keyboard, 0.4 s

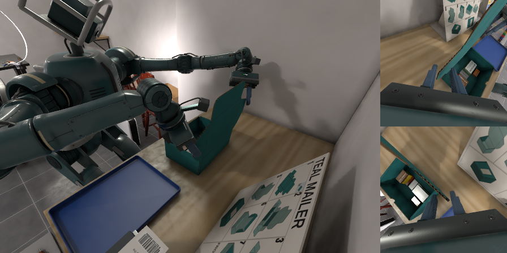R 16 342 391, 44 88 20, 29 7 -95, 31. L 217 319 650, -9 65 -76, -100 -8 5, 31. Base. Camera 512, 1 56 83, 100 -1 0

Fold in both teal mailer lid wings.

R> a13 r1 w16 x31 L> a18 r1 w7 x19
